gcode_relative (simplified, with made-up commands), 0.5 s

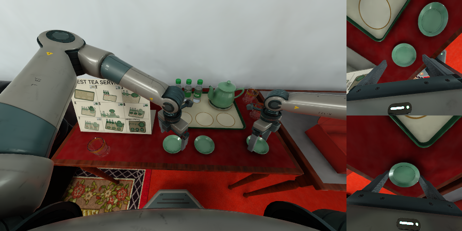R 409 -446 28, -24 -14 -96, 51 -86 0, 106. L 414 1 74, 0 0 -100, -70 -71 0, 128. Base. Head 0 50. Camera 132 -3 589, 64 0 -77, 0 -100 0

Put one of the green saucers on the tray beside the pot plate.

T1 G91 G1 X73.1 Y46.2 Z43.1 A0.0 B0.0 C0.0 S96.4
T2 G91 G1 X0.1 Y0.3 Z0.2
